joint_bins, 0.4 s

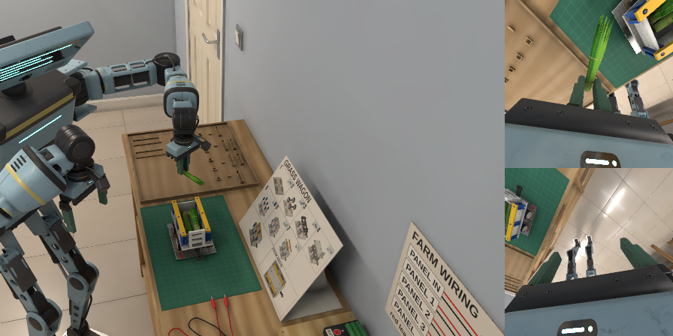R joints 113 38 -67 100 -80 115 -115, 458 -195 330, 0 0 -100, 0 -100 0, 110. L joints 112 57 -98 111 93 -89 40, 436 289 145, -6 2 -100, -23 -97 0, 17. Torso joints 474. Base. Camera 1216 -944 1220, -32 74 -59, 91 42 5

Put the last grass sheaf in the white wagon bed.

128 128 128 128 128 128 128 255 128 83 136 93 133 119 79 0 128 128 128 128
